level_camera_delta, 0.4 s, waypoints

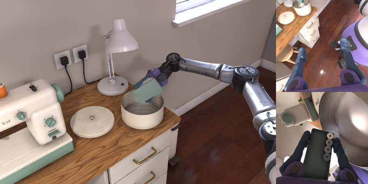R 15 688 935, -70 40 -59, 62 76 -22, 69. L 55 540 275, 22 63 75, 98 -14 -16, 100. Camera 1566, -1 59 81, 100 1 0

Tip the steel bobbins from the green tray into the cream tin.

R504502503445518479492 L500500500
